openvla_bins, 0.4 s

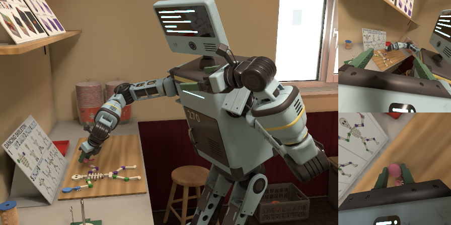R -418 227 1675, -50 70 51, 53 -23 82, 35. L 82 -102 1010, -70 -2 72, 64 -46 61, 110. Base. Camera 1528, -2 -96 -27

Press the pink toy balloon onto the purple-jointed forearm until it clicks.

125 130 123 128 129 128 0 128 128 128 128 128 128 255 128 128 128
